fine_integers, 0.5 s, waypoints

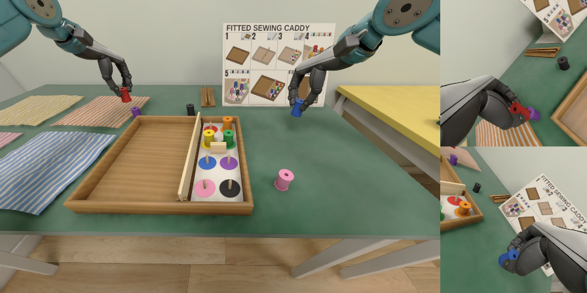R 676 -213 891, 0 0 -100, 95 30 0, 20, tips 16 29 124, 22 63 125, 4 65 125. L 769 308 893, 0 0 -100, -98 20 0, 21, tips 16 -27 125, 22 -62 126, 4 -63 125. Base. Head 0 42. Camera 303 0 1069, 74 0 -67, 0 -100 0
67592,-21274,89117,-18574,-25324,10,1993,1566,2899,12447,2164,6254,12542,432,6531,12538,76941,30785,89261,-19915,24289,-34,2100,1559,-2652,12510,2169,-6248,12618,421,-6255,12534,0,0,0,3,7324

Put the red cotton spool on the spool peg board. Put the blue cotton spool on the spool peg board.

67580,-21262,89092,-18574,-25325,9,522,1685,3806,12238,2049,5777,12442,455,6164,12427,71631,11542,89073,-17011,26544,-220,632,1773,-4128,12175,2074,-5139,12281,447,-5885,12401,9,-2,0,2,7329
